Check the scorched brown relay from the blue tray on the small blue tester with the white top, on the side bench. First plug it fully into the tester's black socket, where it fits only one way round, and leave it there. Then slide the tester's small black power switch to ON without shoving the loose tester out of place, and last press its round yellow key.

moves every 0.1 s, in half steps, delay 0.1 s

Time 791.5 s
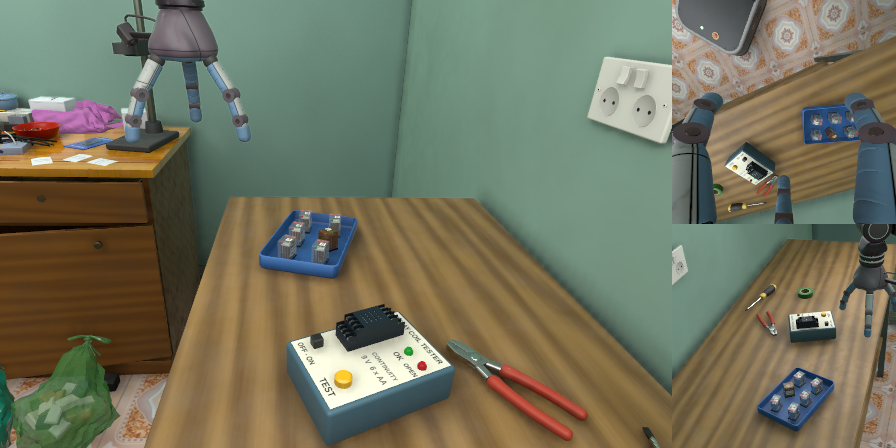C525 R453540409500600500574500567142t500418647i571541647m429541647e432478396

hold
R511500506503500496500t500506500i495497500m505497500
R528500516506502491500t500512500i490494500m510494500
R555498531512504482500i490494500m510494500
R585494547518506473500t500509499i491495499m509495499
R607490559521508465500t500506500i491495500m509495500
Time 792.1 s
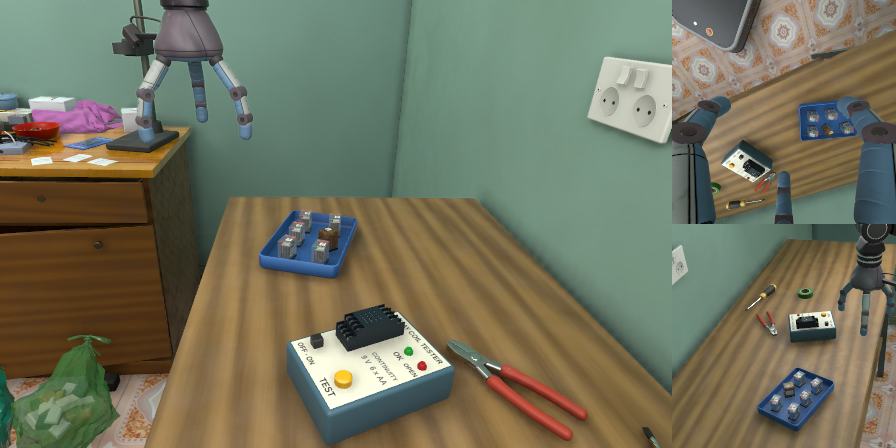C525 R458540412505600503574494567124t500430647i561535647m439535647e434478397

R619484568524508462500t500506500i490495500m510495500
R623478571526508462500t500506500i490494500m510494500
R623472571528508463500t500507500i490494500m510494500
R618468566526508462500t500507500i490494500m510494500
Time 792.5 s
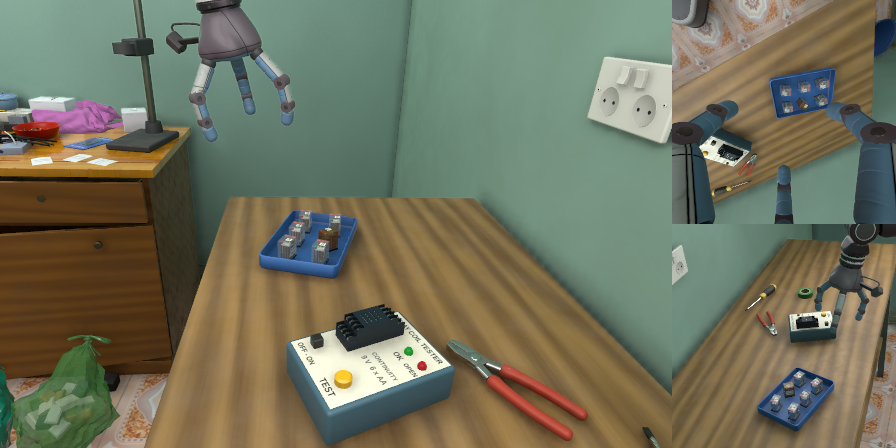C525 R477537422525596515574472561102t500437647i550529647m450529647e441478401

R609464560525508464500t500508500i490494500m510494500
R588468550520506471500t500508500i490494500m510494500
R564474537516504479500t500509500i490494500m510494500
R541482522t500509500i489494500m511494500
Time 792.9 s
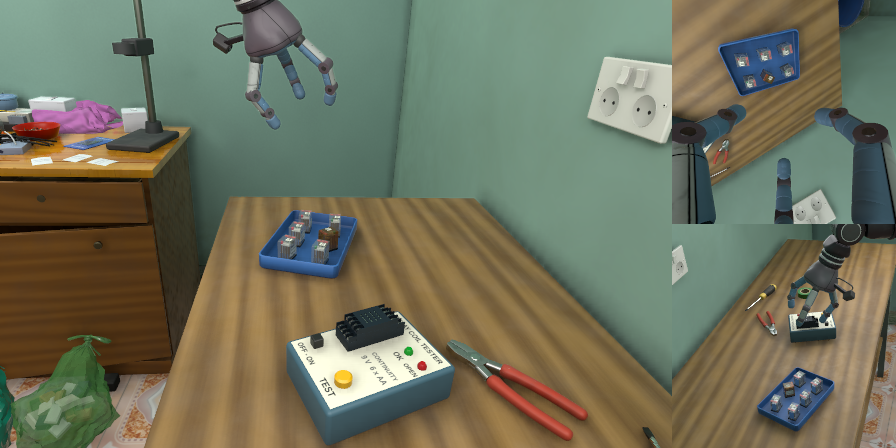C525 R494532432542587525569452554078t500447647i538522647m462522647e447478404

R520490510505502493500t500509500i489494500m511494500
R509494504t500512500i490494500m510494500
Rt500512500i495497500m505497500
Rt500512500i497498500m503498500
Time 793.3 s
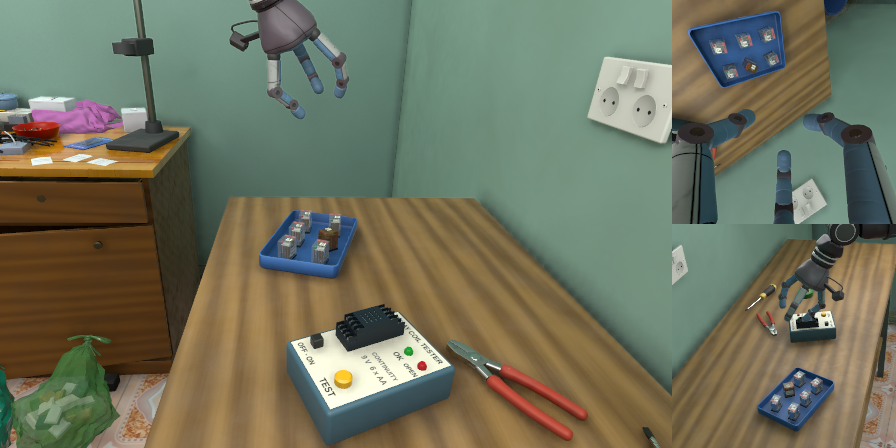C525 R498530434545585527568447551052t500459647i526515647m474515647e448478404

Rt500506500i498499500m502499500
Rt500509497i487492495m513492495
R500502500t500503500i499500500m501500500
R500510500t500507498i493496497m507496497e500510500
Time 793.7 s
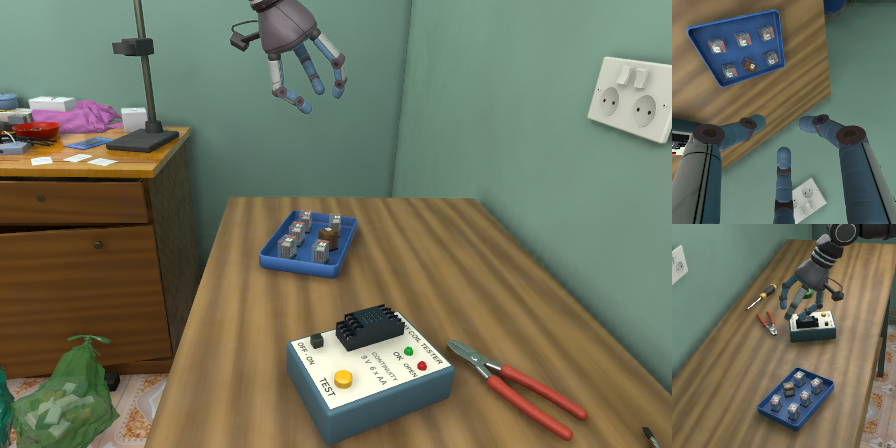C525 R498530434546585527568447551034t500470646i520511645m480511645e448478404

R500522500t500501501i506503502m494503502e500522500
R500538500e498538500
R500552500e500550500
R500566500e504558503
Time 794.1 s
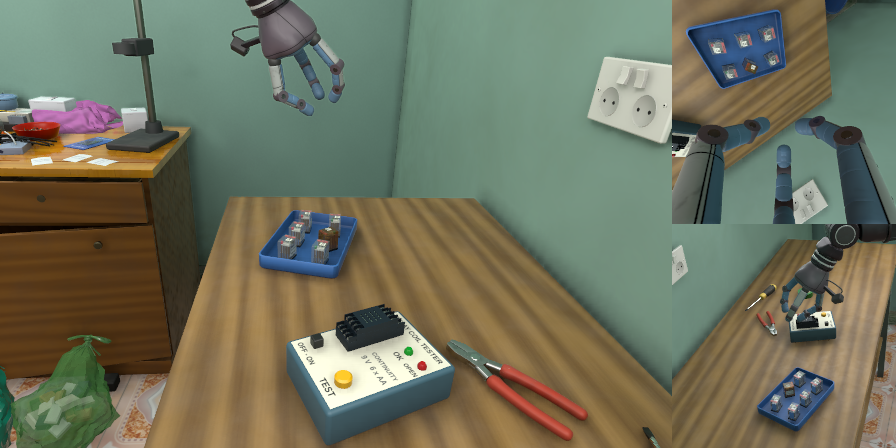C525 R498534434546585527568447551037t500472646i523513646m477513646e448483404

R498574500i501501500m499501500e506562503
R498576500e506562503
R498572500e504562503
R500574500e504562501
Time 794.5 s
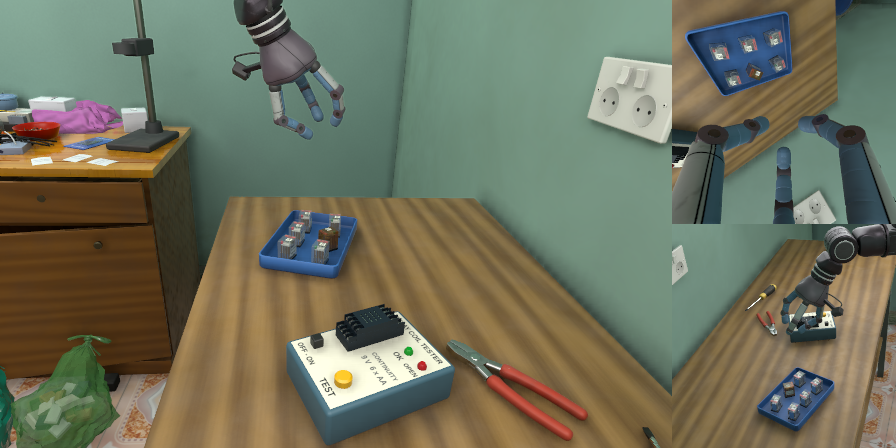C525 R498544434544586527568448552039t500472646i524514646m476514646e449493405

R500572500e502562500
R500570500e502562500
R500572500e500562500
R500570498e500562500
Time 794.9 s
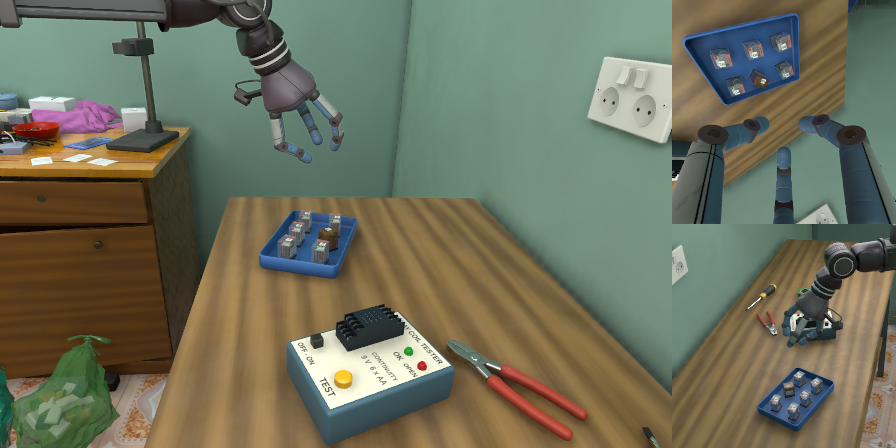C525 R498554434544586526568449552039t500472646i524514646m476514646e449503405

R500570498e500562500
R500570498e500562500
R500570500e500562500
R500570500e500562500
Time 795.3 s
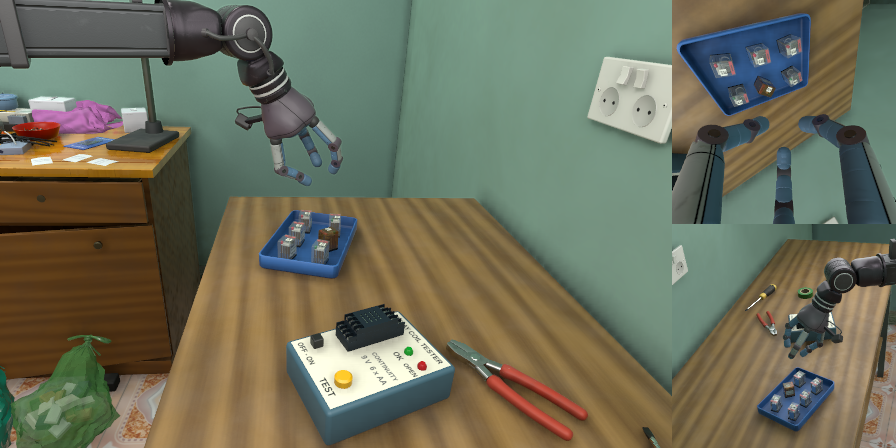C525 R498564434544586526568449552039t500472646i524514646m476514646e449513405

R500566500e498562500
R500558500e494562497
R500544500e494548497
Re494530497
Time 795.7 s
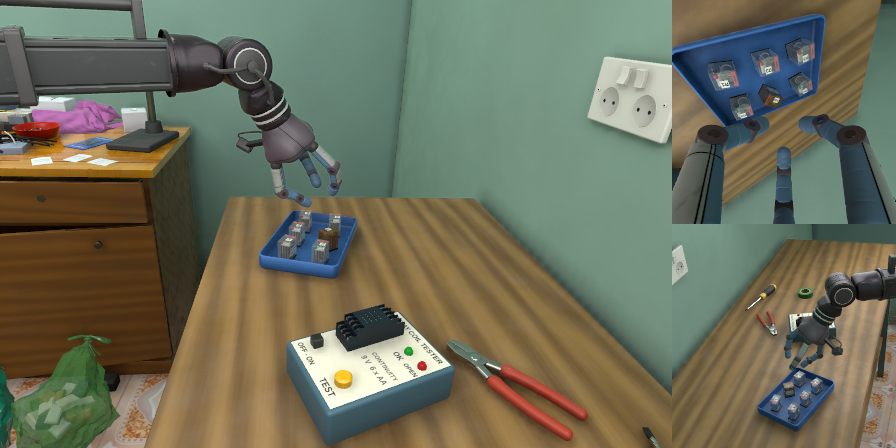C525 R498574434545585527568448552039t500472646i524514646m476514646e448522404

hold
hold
hold
R504508501497500506500
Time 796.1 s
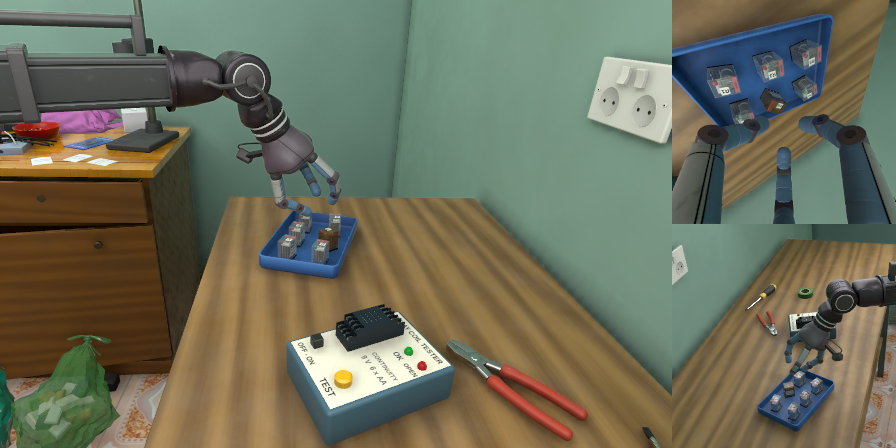C525 R498576434546585527568447551039t500472646i524514646m476514646e448524404

R507514503494500511500
R515526507488500522500
R520532510482500529500
R524534513479500537500
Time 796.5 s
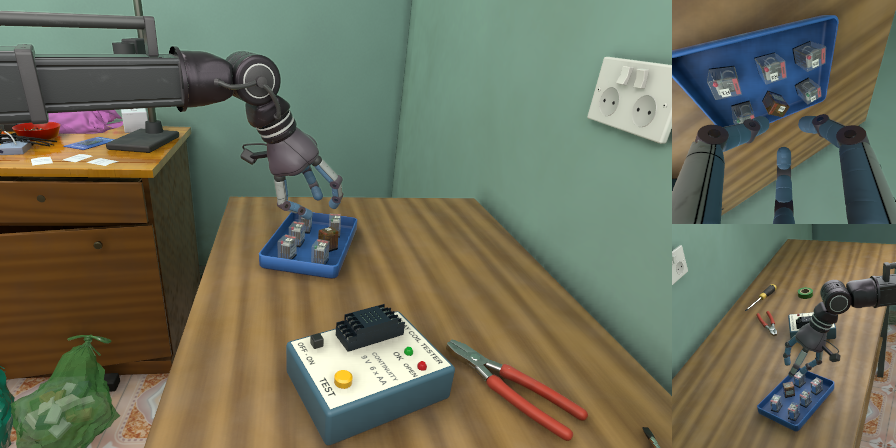C525 R499579435538590523572456554039t500472646i524514646m476514646e454524408

R526532515476500538500
R524528513476500540500
R522522512476500540500
R517516509477500536500
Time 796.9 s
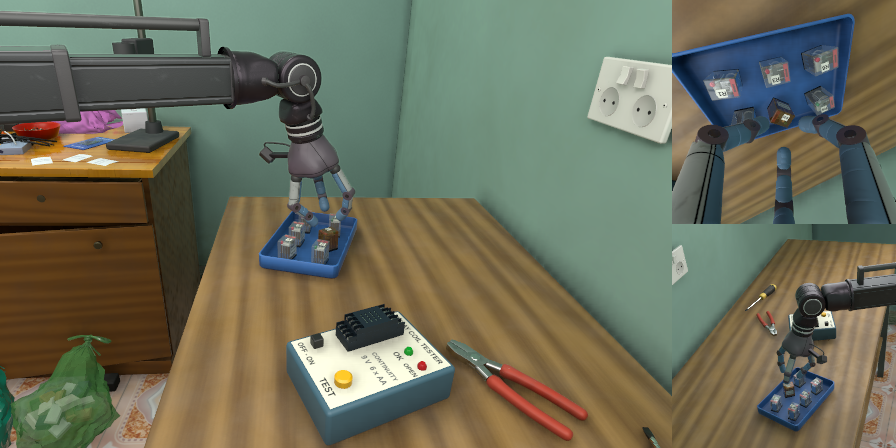C525 R503584436518598511579479558039t500472646i524514646m476514646e470524417

R511510506479500533500
R506506503485500526500
R504502501488500520500
hold
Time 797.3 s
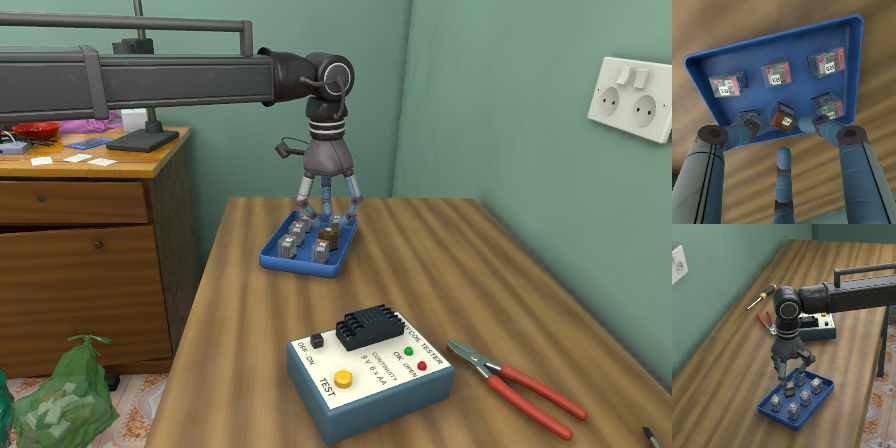C525 R504586437503600502581496559039t500472646i524514646m476514646e480524423

hold
hold
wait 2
R500504500
R500518500e502518500
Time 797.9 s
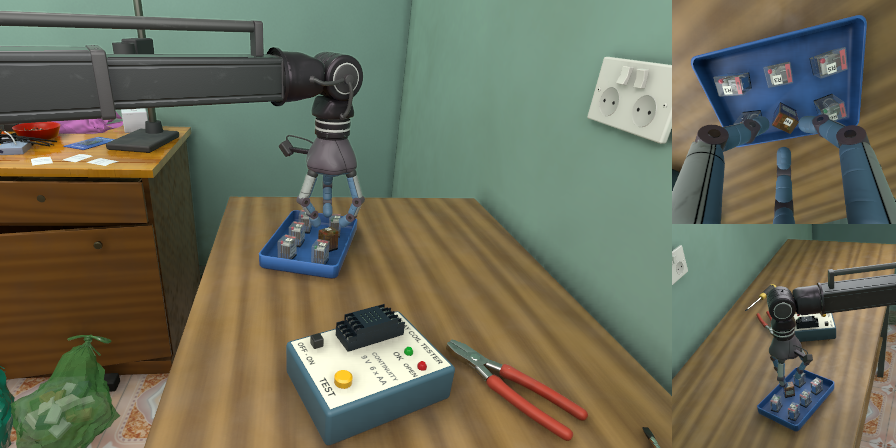C525 R504586437500600500581500559039t500472646i524514646m476514646e482524424

R500534500e502534500
R500544500e502544500
R500542500e502542500
hold
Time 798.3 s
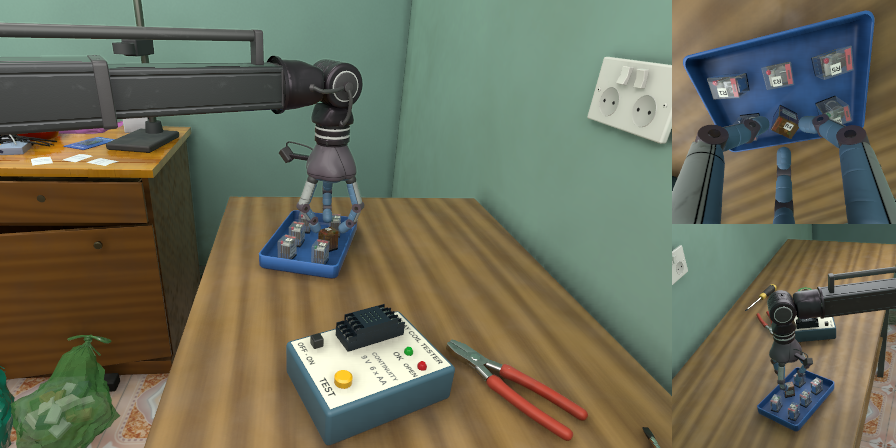C525 R504590437500600500581500559039t500472646i524514646m476514646e482530424

hold
hold
R500500500
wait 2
Rt500502500i497498500m503498500
Rt500508500i492496500m508496500
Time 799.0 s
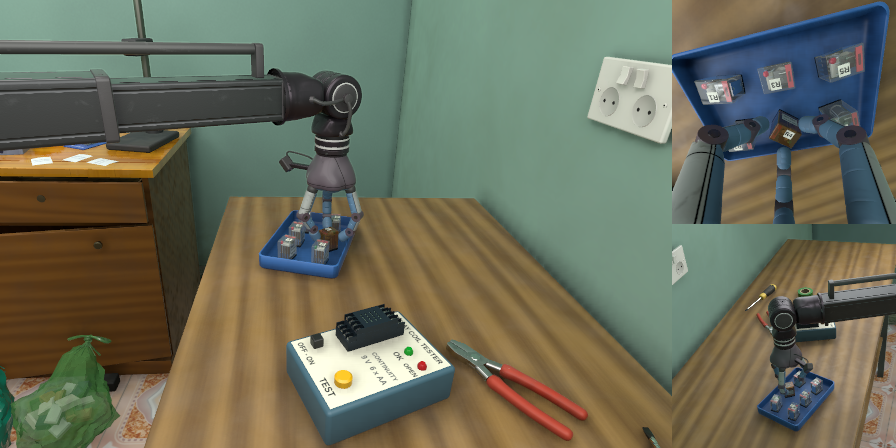C525 R504593437500600500581500559039t500473646i524514646m476514646e482531424

Rt500511500i490494500m510494500
Rt500511500i490494500m510494500
Rt500506497i491494495m509494495
Rt500517489i476486483m524486483
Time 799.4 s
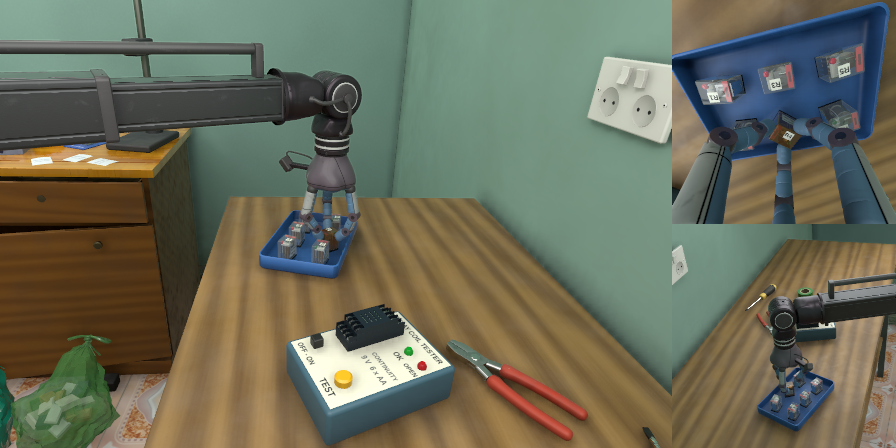C525 R504593437501600500581500559025t500480647i518510648m482510648e482531424

Rt500528481i465479469m535480469
Rt500529481i464480469m536480469
Rm535481471
Ri464482471
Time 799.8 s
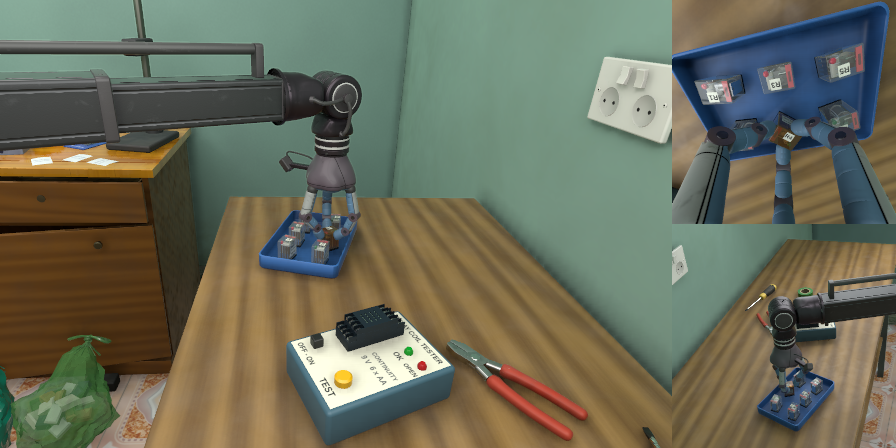C525 R504593437500600500581500559021t500482644i517508645m484508645e482531424

Rt500527483
Ri464481470
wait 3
R500490500e502490500
R500474500e502474500
R500454500e502458500
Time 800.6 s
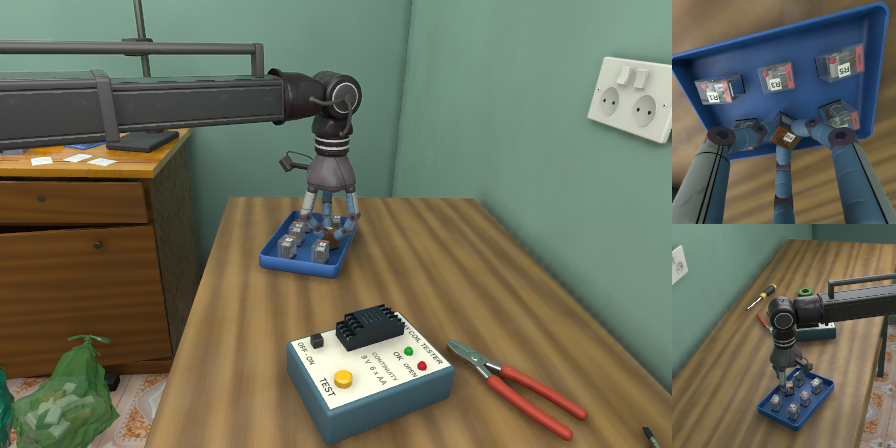C525 R504592437500600500581500559021t500482644i516509645m484509645e482530424

R498436500e502444500
R498426500e500438500
R500424500e502438500
R500422500e502438500
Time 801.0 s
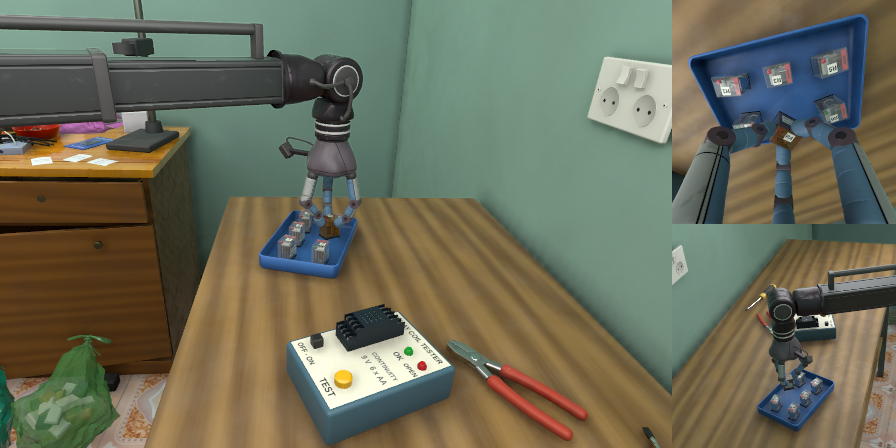C525 R504584437500600500581500559021t500482644i516509645m484509645e482521424

R500424500e502438500
R500432500e502438500
R500448500t500526484i464482470m535482471e502450500
hold
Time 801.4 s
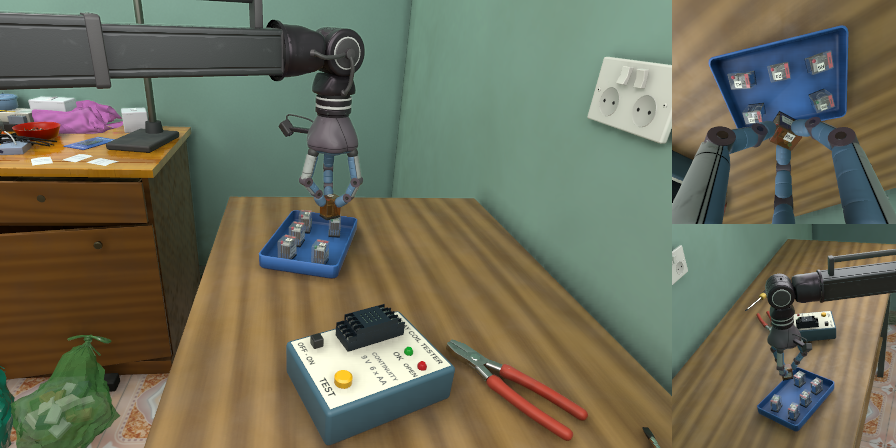C525 R504574437500600500581500559021t500482644i516509645m484509645e482511424

hold
hold
hold
R500500492502510498500
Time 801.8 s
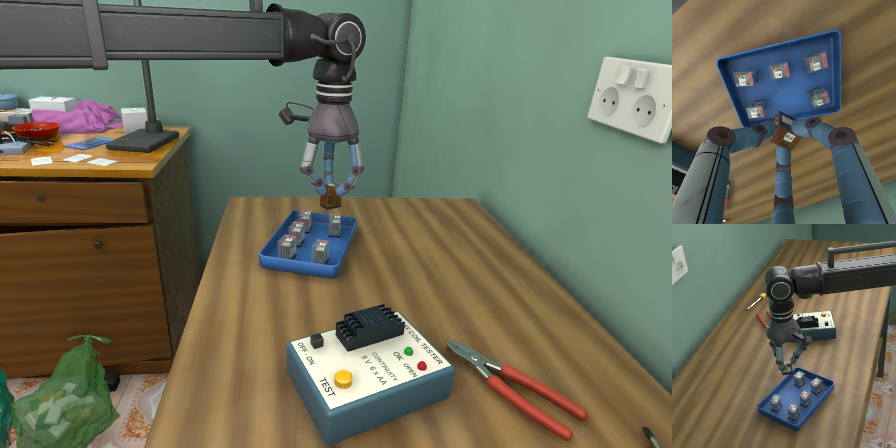C525 R504571437500600500581500559021t500482644i516509645m484509645e482510424

R501500482505524495500
R502498468508544489500
R503498456513562484500
R502496447518574481500
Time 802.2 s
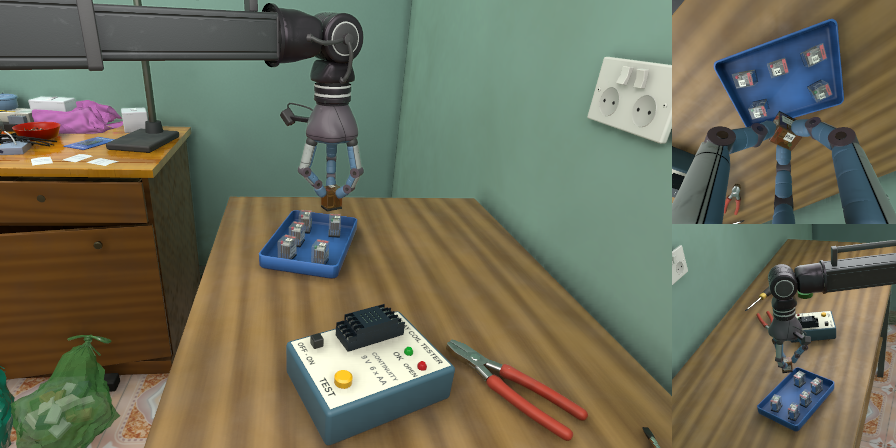C525 R504571433505600503590494543021t500482644i516509645m484509645e479510419

R503494444520578481500
R503490444522580482500
R505488442524580482500
R505486442528580483500
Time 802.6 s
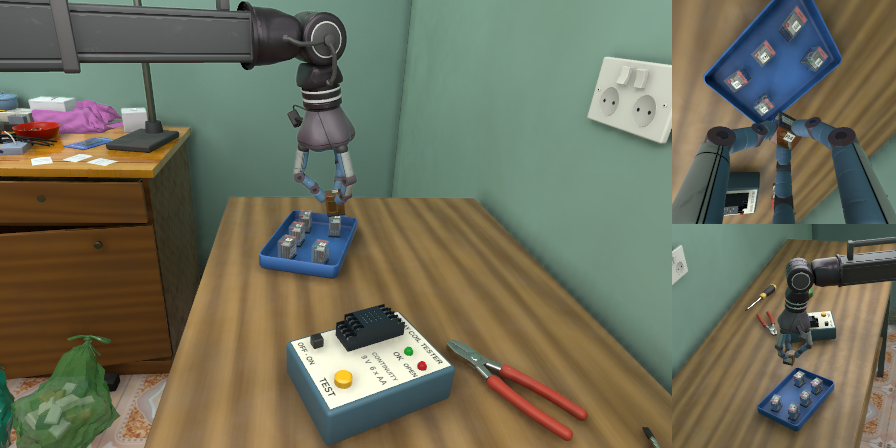C525 R505570425518598509598482501021t500482644i516509645m484509645e472510407

R503486444530580483500
R503484444531580486500
R503482444533578486500
R503480444537578487500
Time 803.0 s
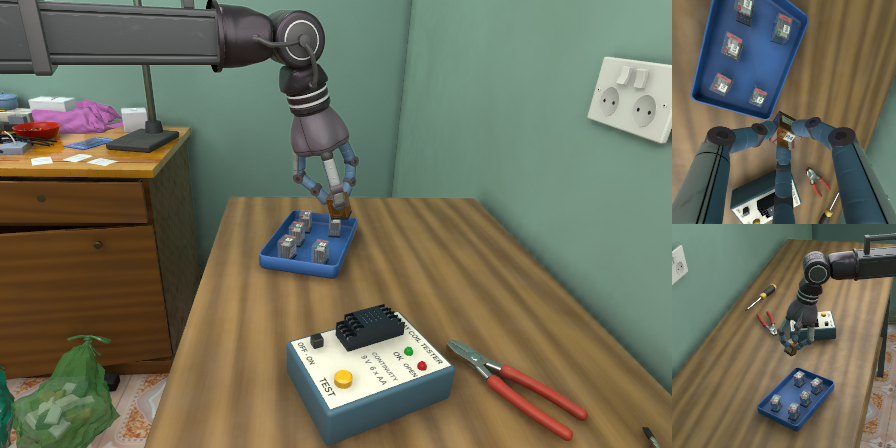C525 R506568416531594515588478457021t500482644i516509645m484509645e465510396

R503478442539576487500i463482469m536483471
R505478442541576490500
R505478442540576494500
R505480442541576498500
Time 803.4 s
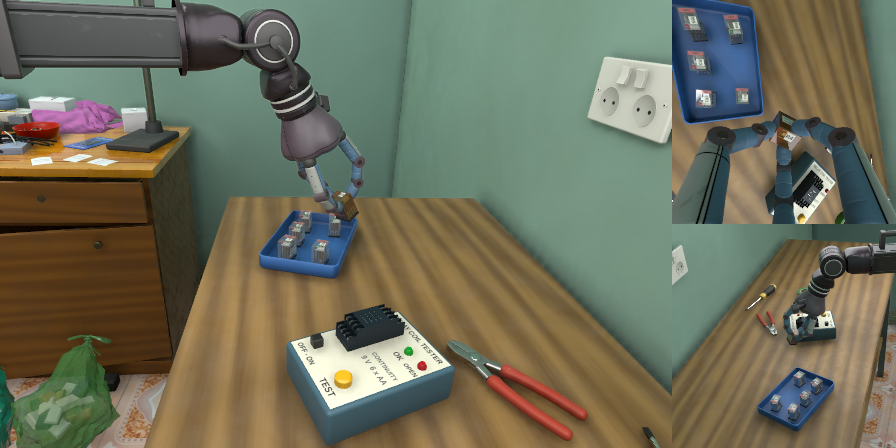C525 R507564407543588519562486422021t500482644i516509645m484509645e458510386

R506484440540576502500
R505490442540576506500
R506494440539576510500
R506498440539576512500
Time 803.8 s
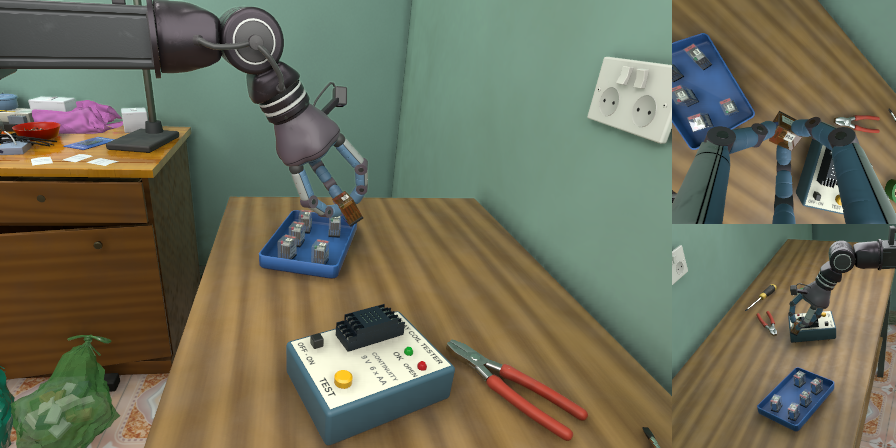C525 R508562398549585518526506404021t500482644i516509645m484509645e455510378

R506498440538576514500
R508500440538576514500
R508500440540576514500
R507500442540576512500
